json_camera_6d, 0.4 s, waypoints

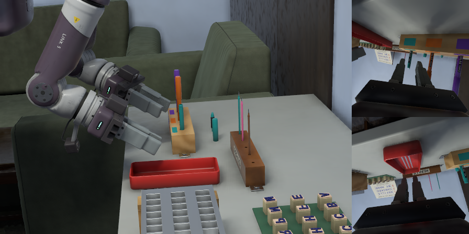R -44 51 1114, 87 47 16, -1 -31 95, 16. L -35 -22 1290, 85 48 -24, 41 -30 86, 30. Base. Camera 466, -6 -95 -31
{"right": {"position": [-0.044, 0.051, 1.114], "rotation": [-0.496, 0.827, 0.264, -0.009, -0.308, 0.951], "gripper": 0.016}, "left": {"position": [-0.035, -0.022, 1.290], "rotation": [-0.338, 0.826, 0.451, 0.411, -0.301, 0.860], "gripper": 0.030}, "base": [0.000, 0.000, 0.000]}

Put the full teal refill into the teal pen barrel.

{"right": {"position": [0.008, -0.023, 1.134], "rotation": [-0.800, 0.594, 0.082, -0.126, -0.301, 0.945], "gripper": 0.020}, "left": {"position": [-0.035, -0.022, 1.290], "rotation": [-0.337, 0.827, 0.450, 0.411, -0.301, 0.861], "gripper": 0.030}, "base": [0.000, 0.000, 0.000]}
